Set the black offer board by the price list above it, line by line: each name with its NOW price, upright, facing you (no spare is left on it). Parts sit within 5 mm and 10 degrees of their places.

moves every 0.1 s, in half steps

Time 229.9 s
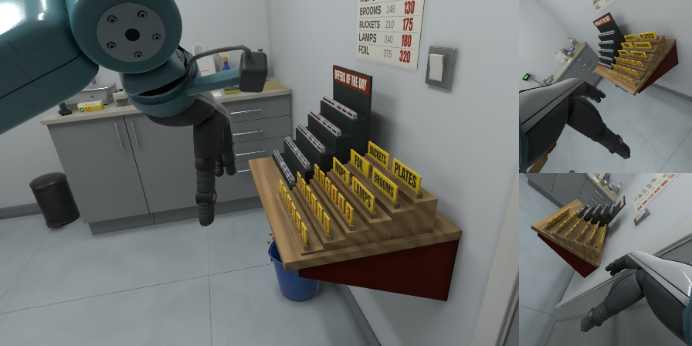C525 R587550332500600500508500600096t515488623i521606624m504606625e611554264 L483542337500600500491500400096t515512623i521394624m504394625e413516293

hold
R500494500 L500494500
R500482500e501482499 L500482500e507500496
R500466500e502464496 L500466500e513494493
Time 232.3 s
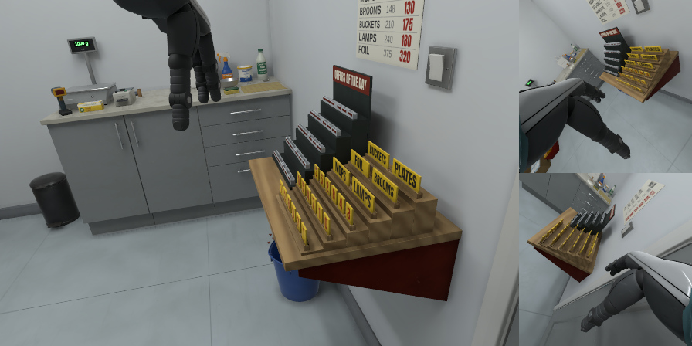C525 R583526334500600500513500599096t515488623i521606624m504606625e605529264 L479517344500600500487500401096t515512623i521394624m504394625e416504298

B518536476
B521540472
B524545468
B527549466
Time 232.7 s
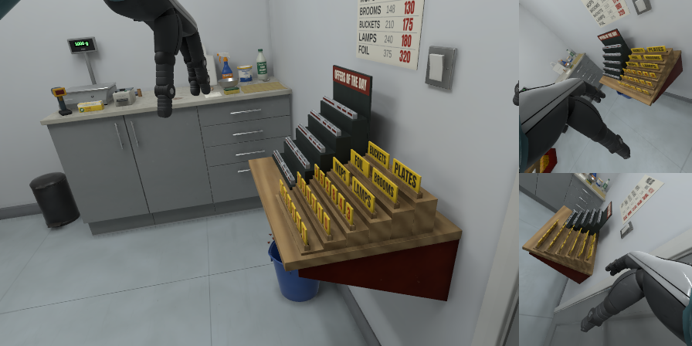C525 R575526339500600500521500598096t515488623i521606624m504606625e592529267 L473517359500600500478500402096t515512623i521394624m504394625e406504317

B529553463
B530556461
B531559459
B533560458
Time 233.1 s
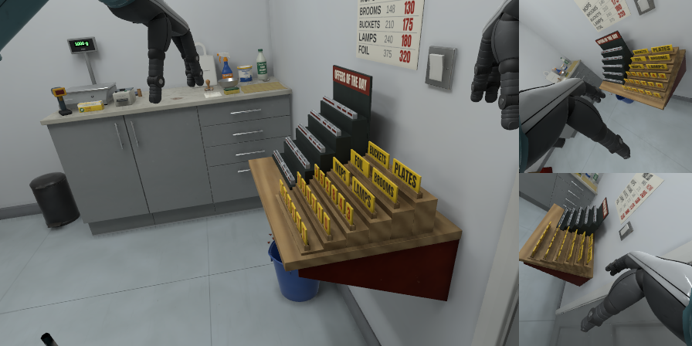C525 R565526348500600500533500594096t515488623i521606624m504606625e573529275 L465517380500600500467500406096t515512623i521394624m504394625e394504346

B534562457
B534563457
B534563457
B534562457
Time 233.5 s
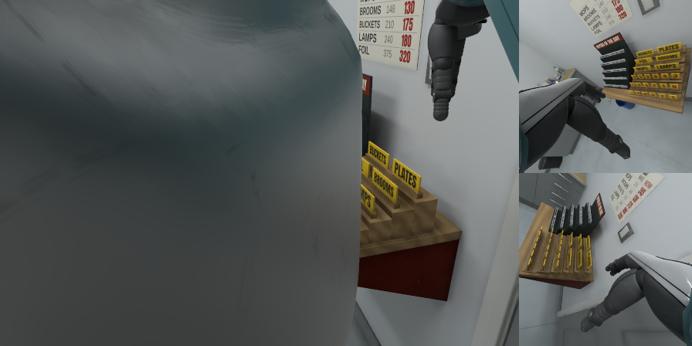C525 R555526360500600500545500589096t515488623i521606624m504606625e553529285 L460518405500600500455500411096t515512623i521394624m504394625e386504380

B534560457
B533559458
B531557460
B529554463
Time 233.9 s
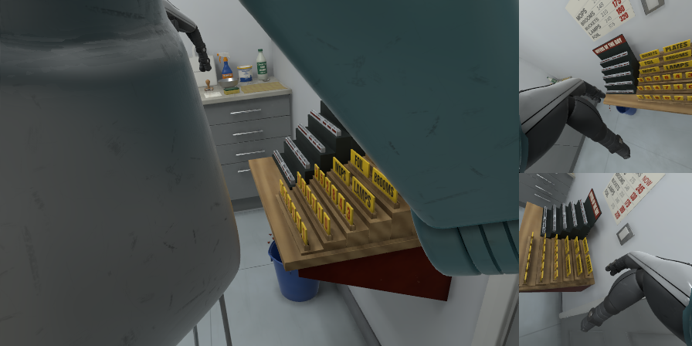C525 R548526371500600500556500583096t515488623i521606624m504606625e536529298 L460518428500600500444500417096t515512623i521394624m504394625e382504413

B527550466
B524546468
B522541471
B519536475
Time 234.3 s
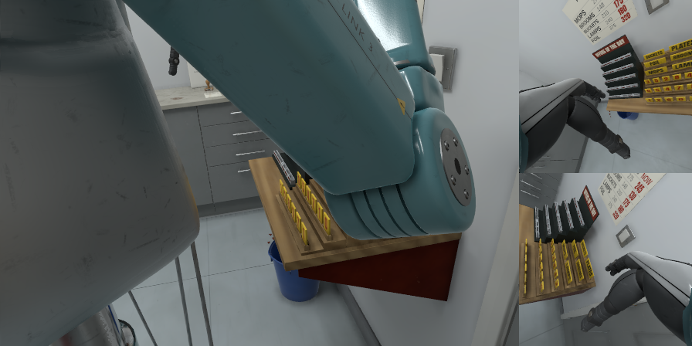C525 R543526381500600500564500577096t515488623i521606624m504606625e524529309 L461518445500600500436500423096t515512623i521394624m504394625e382504439

B516531479
B513526482
B510520486
B507514491
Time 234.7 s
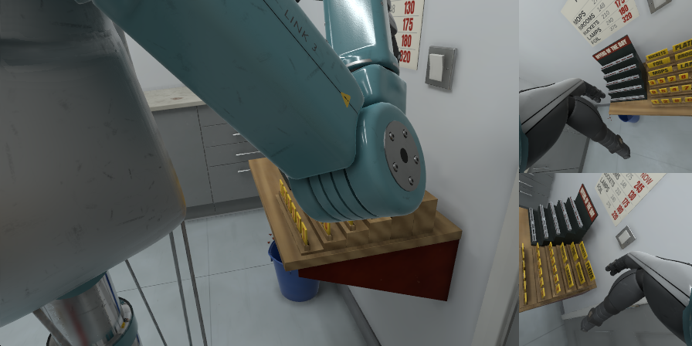C525 R541526386500600500568500574096t515488623i521606624m504606625e518529316 L462518454500600500432500426096t515512623i521394624m504394625e383504453

B504507495
B502503497
B502505496
B505512492
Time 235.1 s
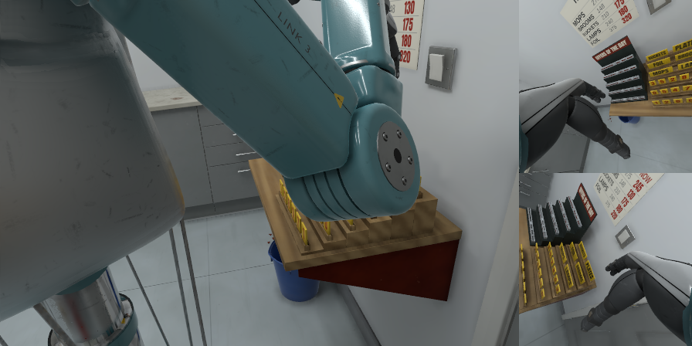C525 R541526386500600500569500573096t515488623i521606624m504606625e516529317 L463517455500600500431500427096t515512623i521394624m504394625e384504457

B510519487
B513526483
B516532479
B519537475
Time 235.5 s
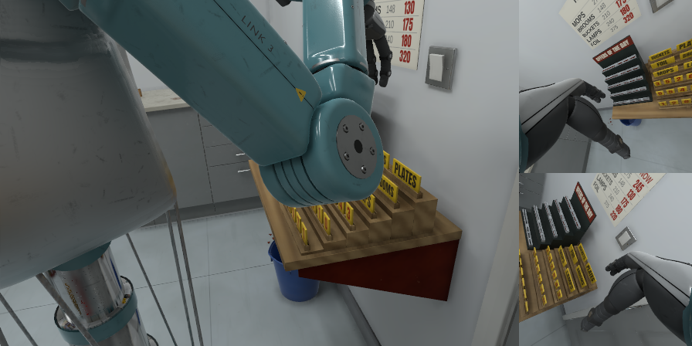C525 R538526392500600500572500569096t515488623i521606624m504606625e511529324 L464517466500600500427500431096t515512623i521394624m504394625e385504470

B522541471
B524546468
B527550465
B529553463
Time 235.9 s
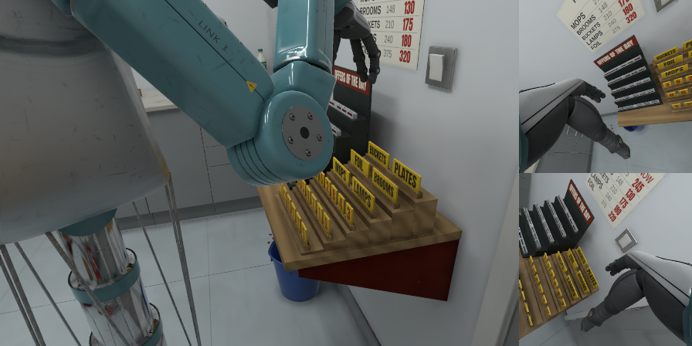C525 R535526403500600500579500561096t515488623i521606624m504606625e502529337 L469517484500600500421500439096t515512623i521394624m504394625e391504494

B531556460
B532559458
B533561457
B533562457
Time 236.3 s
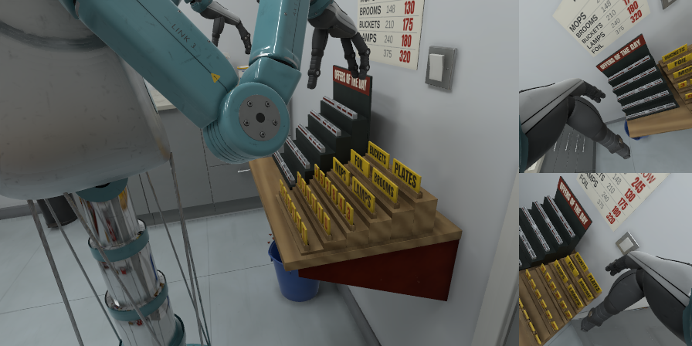C525 R533526416500600500586500551096t515488623i521606624m504606625e492529355 L478518505500600500414500450096t515512623i521394624m504394625e402504525

B534563457
B534563456
B534562456
B533560457
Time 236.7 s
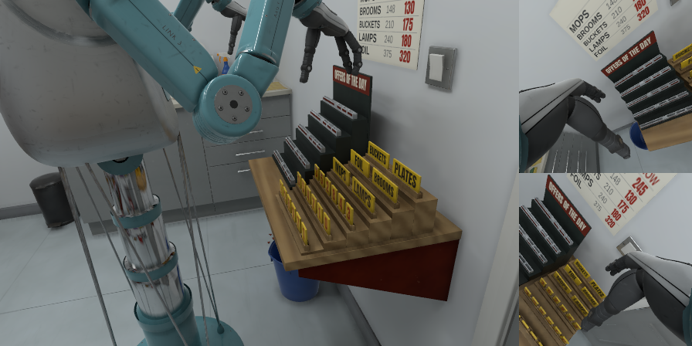C525 R533526431500600500592500539096t515488623i521606624m504606625e483529376 L490518527500600500408500462096t515512623i521394624m504394625e417504556

B531558459
B530556461
B528553464
B526549466
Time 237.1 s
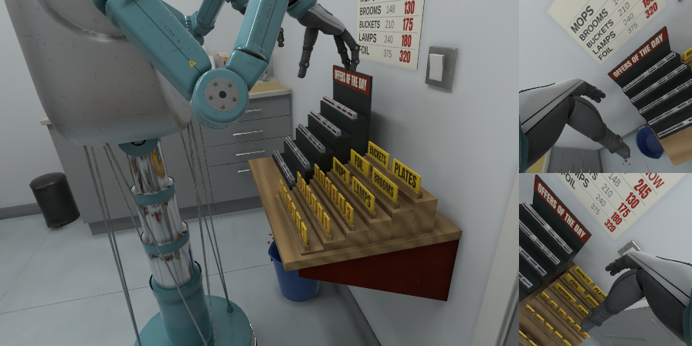C525 R534526444500600500596500528096t515488623i521606624m504606625e479529395 L503518544500600500404500473096t515512623i521394624m504394625e434504582

B524544469
B521540472
B518535476
B515529479
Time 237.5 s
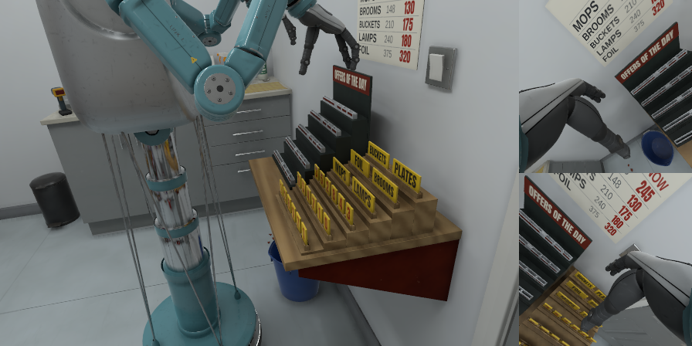C525 R536526452500600500598500520096t515488623i521606624m504606625e477529409 L513518555500600500402500481096t515512623i521394624m504394625e449504600

B512523483
B509517488
B505511493
hold
